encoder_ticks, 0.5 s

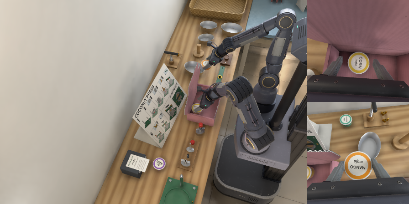R joints 0 1 -2 125 -42 25 26, 439 -264 167, 54 -1 -84, 0 -100 0, 70. L joints -41 36 -1 121 -80 35 107, 424 3 81, 53 1 -85, 1 -100 0, 80. Torso joints 464. Base. Camera 227 936 1464, 28 -51 -81, -93 -34 -10
2049,2061,2029,3472,1573,2330,2349,70,1583,2461,2037,3429,1142,2443,3270,80,464,0,0,2048

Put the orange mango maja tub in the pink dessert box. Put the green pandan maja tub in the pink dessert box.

1902,2122,2151,3545,1320,2416,2833,60,1753,2233,2080,3455,1408,2471,2835,80,464,0,0,2048
